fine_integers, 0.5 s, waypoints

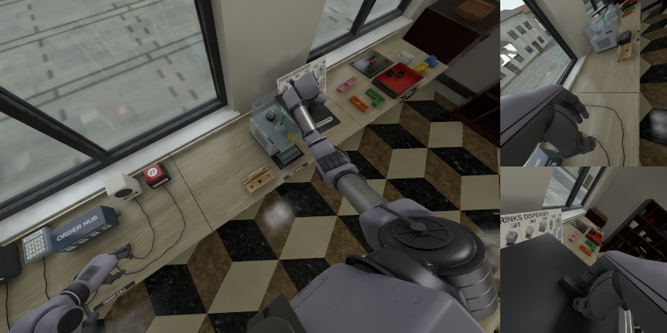R 531 -606 355, 0 -2 -100, 3 -100 2, 12, tips 16 31 124, 21 58 126, 5 57 125, -12 43 56, -28 40 51. L 390 390 303, 0 1 -100, -71 71 0, 32, tips 15 -23 125, 23 -70 125, 5 -70 125, -11 -40 66, -27 -38 60. Base. Camera 208 -33 997, 32 -22 -92, -57 -82 0
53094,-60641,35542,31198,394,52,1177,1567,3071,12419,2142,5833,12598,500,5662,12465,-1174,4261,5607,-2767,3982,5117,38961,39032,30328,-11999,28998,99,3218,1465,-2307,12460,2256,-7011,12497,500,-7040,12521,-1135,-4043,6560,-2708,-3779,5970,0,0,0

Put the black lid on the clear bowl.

56788,-55971,34833,31215,1275,81,0,1912,6277,11042,2040,4002,11856,500,4083,11585,-1164,4265,5599,-2748,3993,5118,39011,39024,30348,-11999,28997,74,3223,1458,-2279,12460,2254,-7017,12495,500,-7013,12519,-1155,-4058,6554,-2739,-3795,5945,-1,2,0
